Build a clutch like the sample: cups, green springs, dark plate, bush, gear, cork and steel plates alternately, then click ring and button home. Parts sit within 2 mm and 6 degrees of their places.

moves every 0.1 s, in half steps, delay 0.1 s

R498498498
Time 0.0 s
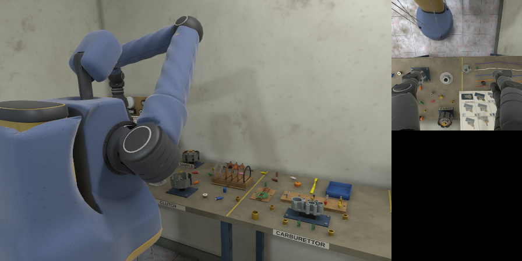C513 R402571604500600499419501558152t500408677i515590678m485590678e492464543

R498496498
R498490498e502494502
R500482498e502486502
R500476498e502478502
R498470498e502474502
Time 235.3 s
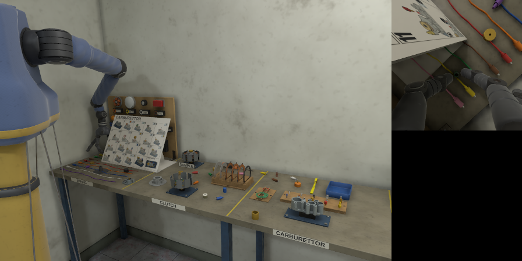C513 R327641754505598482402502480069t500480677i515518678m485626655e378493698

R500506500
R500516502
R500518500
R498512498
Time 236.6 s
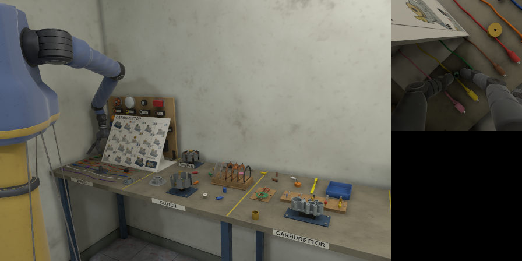C513 R327647754505598482402502480065t500483677i515515678m485626655e375497697

Rt500503500i500493499
Rt500505499i500491498
Rt500506499i500490497
Rt500508498i500488495
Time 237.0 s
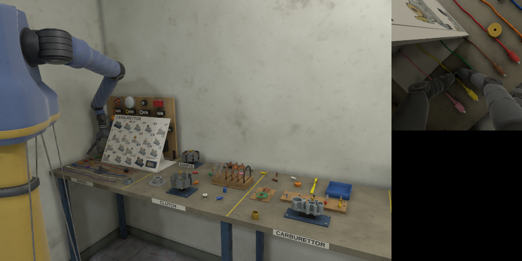C513 R327647754505598482402502480062t500484677i515511678m485626655e375497697

Rt500509497
Rt500509496
hold
hold
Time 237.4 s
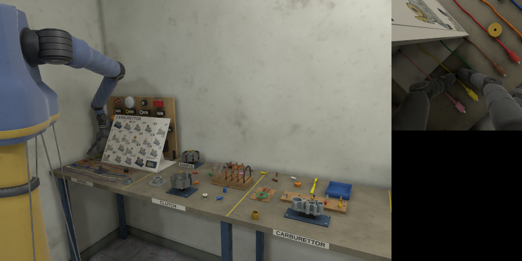C513 R327647754505598482402502480060t500486677i515511678m485626655e375497697

R498486498
R496474498502498500500
R486468500502488502500
R474470500502478502500
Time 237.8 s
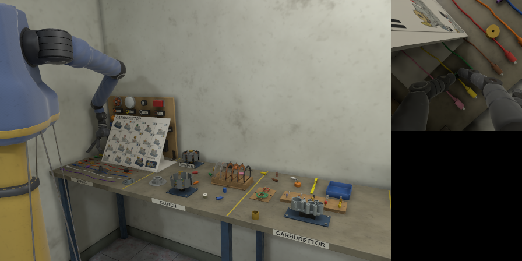C513 R327644754505598483402502479060t500486677i515512678m485626655e376496697

R468468491504478502500
R466468479502482502500
R469468463500490500500e500476502
R471466451e506476502
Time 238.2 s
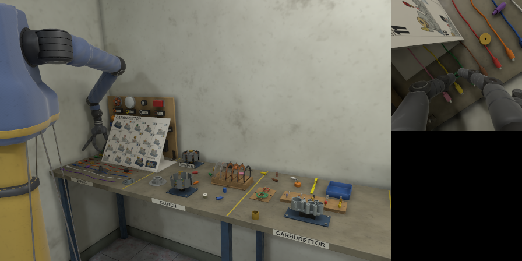C513 R320638752506599486407500464060t500486677i515512678m485626655e377490698

R473464446498502498500
R473466444
R473466446496502498500
R477468444
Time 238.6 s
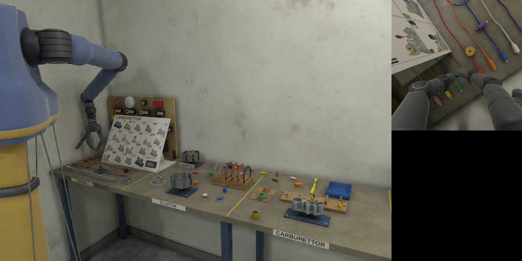C513 R315630740507599485406502465060t500486677i515512678m485626655e380484698

R483470436498504498500
R497474426498508498500e532488493
R512474412496512500500e548490489
R520476400496516500500e564496481
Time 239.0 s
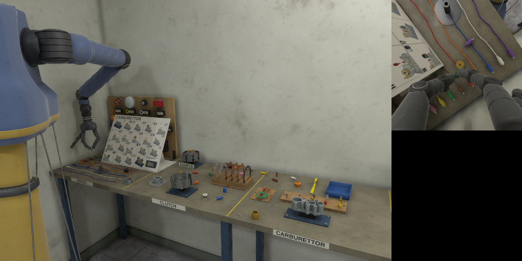C513 R313625726508598484405502469060t500486677i515512678m485626655e385481697

R528476394498516500500e568500479
R532478397498516500500e566498477
R544482401496520500500
R558486409494524500500
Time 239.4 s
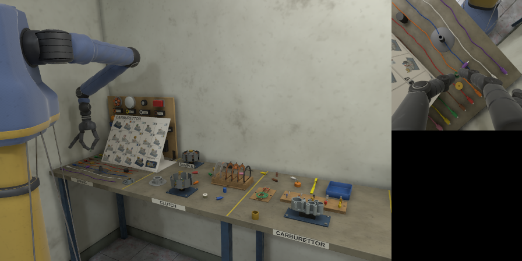C513 R320620703506598482402502481060t500486677i515512678m485626655e401479693

R573492419494526500500
R583494429496526500500e597502448
R589496436496526500500e601496440
R589496438494526500500
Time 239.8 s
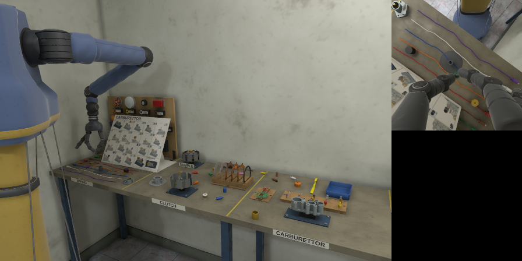C513 R337618687502598479400502500060t500486677i515512678m485626655e422479683

R591496436494526500500
R589496438496526500500
R589496438496526500500e598496412
R591496438496528500500e594492406
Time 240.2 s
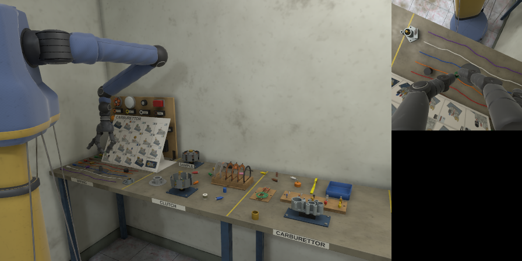C513 R357618673497597477402502520060t500486677i515512678m485626655e444479667

R589496438496528500500
R589498436496526500500
R589496438496526500500
R591496436496526500500
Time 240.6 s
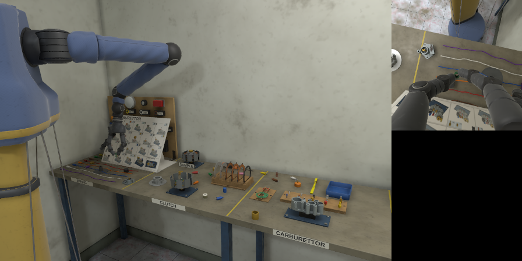C513 R377618660491597475408502540060t500486677i515512678m485626655e465478645

R591496436496526500500e568492377
R589496436496526500500e560492375
R589496438496526500500e554492371
R589496436496526500500
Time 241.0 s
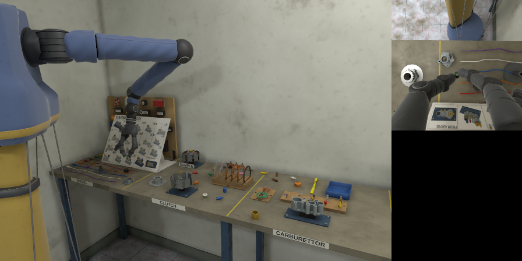C513 R397617647486596475418503558060t500486677i515512678m485626655e480477617

R589496436496526500500
R589496434496526500500
R589496434496526500500
R589496436496526500500
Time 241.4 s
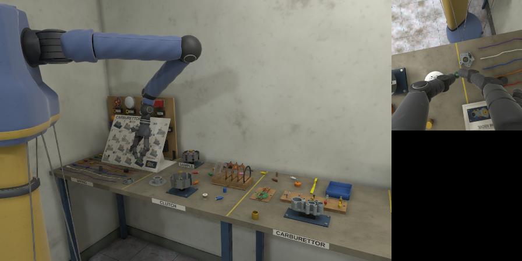C513 R417617633480595476432504573060t500486677i515512678m485626655e490476587

R589496436496526498500
R589494436496526498500e500498374
R587494436496526500500
R589496434496528500500
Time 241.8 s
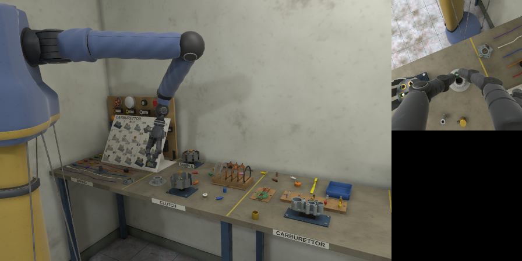C513 R437616620475594478448506585060t500486677i515512678m485626655e492475558

R587498432496526500500
R587496434496526500500e484492408
R589496434496526498500e483496418
R587496436496526498500e483494430
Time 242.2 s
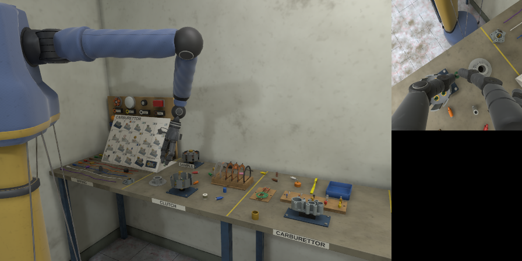C513 R457616606470594481466508594060t500486677i515512678m485626655e490474535

R583508437496526498500e487496448
R571524445496522500500e491504470
R545540467498514500500e500506502
R518546488e506510522
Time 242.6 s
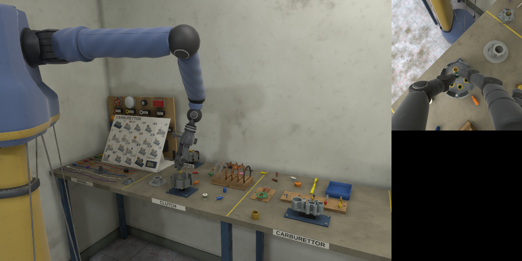C513 R474620593467593484483510598060t500486677i515512678m485626655e487474522

R502530500e508506526
hold
hold
hold
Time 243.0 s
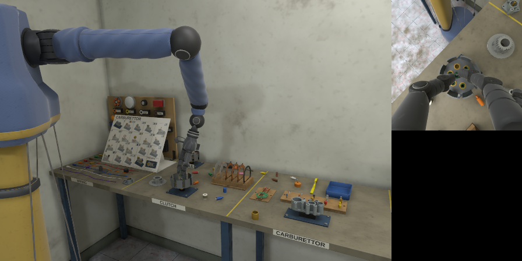C513 R475625593467593484484511598060t500486677i515512678m485626655e487474524

hold
hold
R500498502
R500498504
